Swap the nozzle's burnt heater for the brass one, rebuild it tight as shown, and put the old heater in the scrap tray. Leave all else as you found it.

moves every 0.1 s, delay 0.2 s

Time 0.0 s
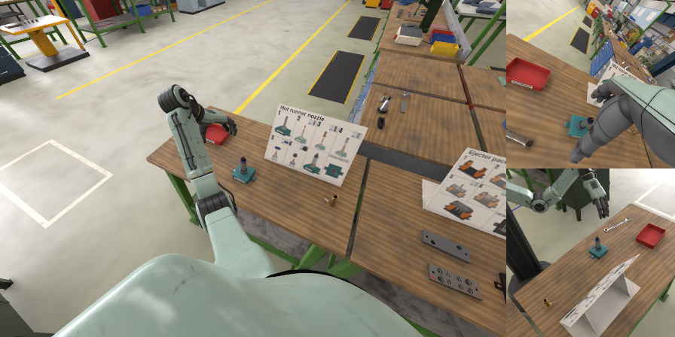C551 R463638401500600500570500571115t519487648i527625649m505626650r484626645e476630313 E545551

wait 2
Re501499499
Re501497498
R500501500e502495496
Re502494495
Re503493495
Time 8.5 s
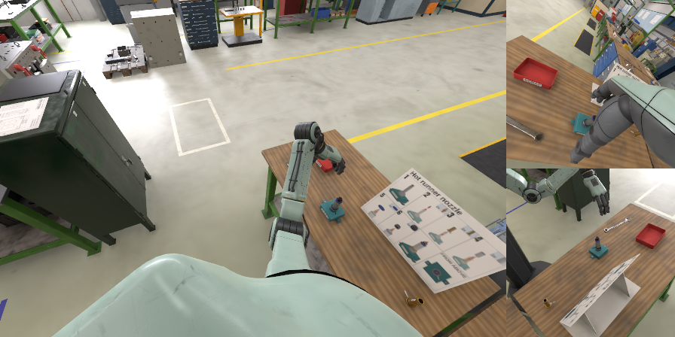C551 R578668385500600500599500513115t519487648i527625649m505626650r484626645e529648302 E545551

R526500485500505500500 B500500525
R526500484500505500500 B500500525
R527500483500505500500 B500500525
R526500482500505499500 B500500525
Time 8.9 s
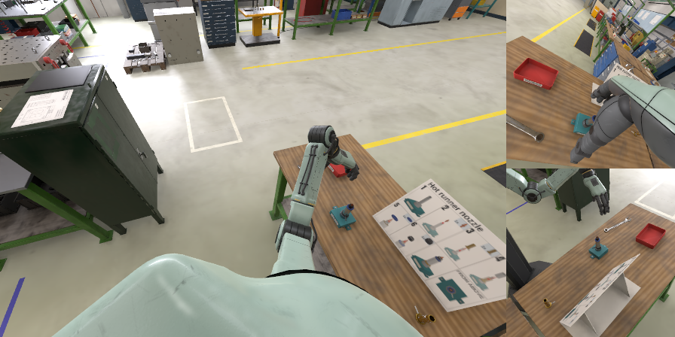C551 R590668378500600500600500505115t519487648i527625649m505626650r484626645e534648300 E545551

R525500482500505499500 B500500525
R525500482500505500500 B500500525
R525500482500505500500 B500500524
R524500481499505500500 B500500524
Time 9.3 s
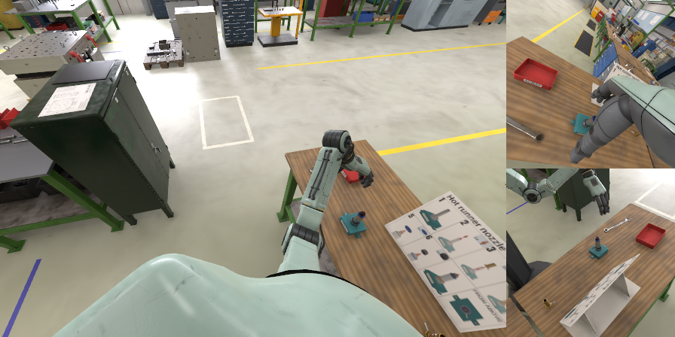C551 R600668372500600500600500498115t519487648i527625649m505626650r484626645e538649297 E545551

R524500481499505500500 B500500524
R523499481500505499500 B500500525
R522499480500505499500 B500500524
R522500480500505500500 B500500524
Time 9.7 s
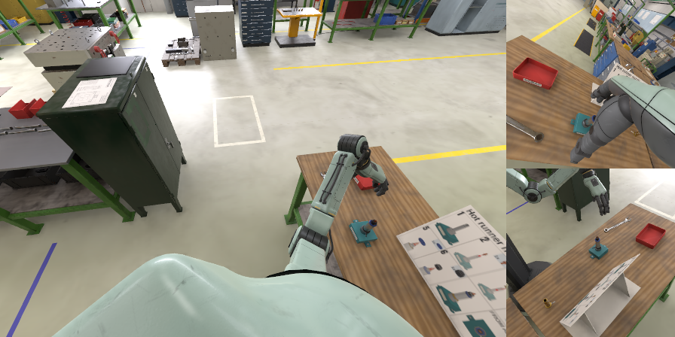C551 R613668362500600500599500490115t519487648i527625649m505626650r484626645e543649294 E545551

R522500479500505500500 B500500524
R521500479500505500500 B500500524
R521500479500505500500 B500500523
R520500478500505499500 B500500523
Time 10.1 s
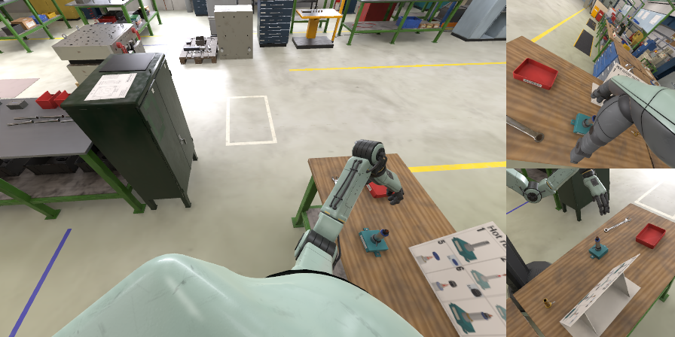C551 R623668353500600500598500482115t519487648i527625649m505626650r484626645e548649291 E545551

R519500478499504499500 B500500523
R518500479499504500500 B500500523
R519500479500505500500 B500500522
R518500478500505500500 B500500522
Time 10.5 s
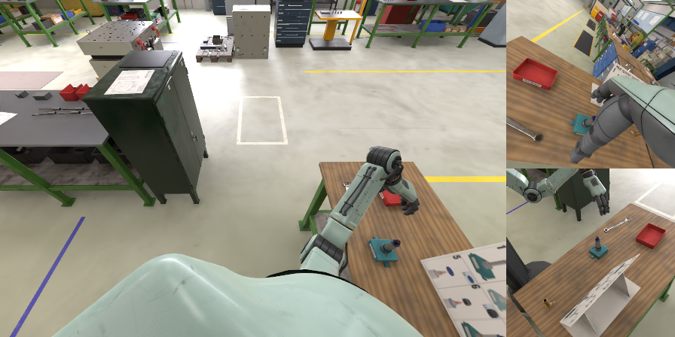C551 R632668343500600500597500475115t519487648i527625649m505626650r484626645e552649288 E545551

R517500478500504500500 B500500521
R516500478500504500500 B500500521
R516500478500505500500 B500500521
R515500479499505499500 B500500521
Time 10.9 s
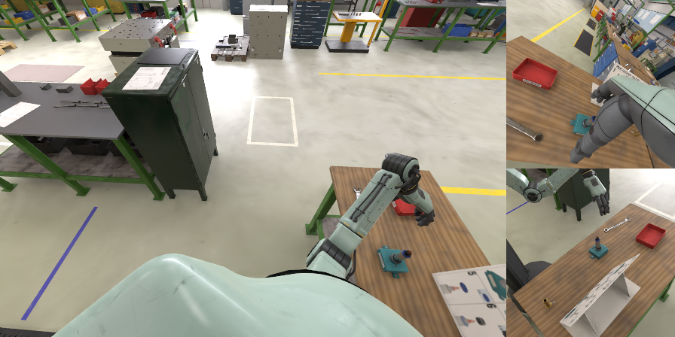C551 R640668334500600500595501469115t519487648i527625649m505626650r484626645e555649284 E545551

R514500479499504499500 B500500520
R514500479500504500500 B500500520
R514500478500504500500 B500500519
R513500479500504500500 B500500519
